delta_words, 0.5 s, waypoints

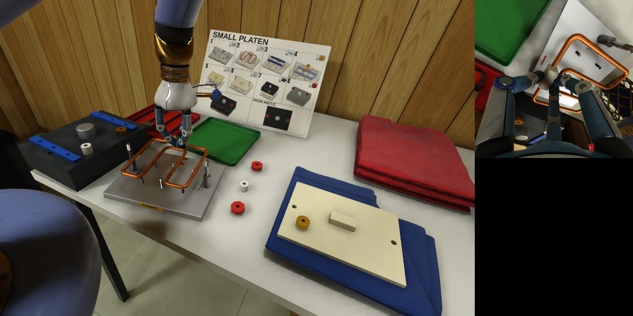R -124 327 498, -3 100 -8, -24 -8 -97, 9, tips 0 -25 145, 5 3 146, -5 3 146. Camera 416, 4 60 80, 100 -7 0

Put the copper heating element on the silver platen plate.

R down 14 tipaway 0 open 11t500518492i476486480m524485480
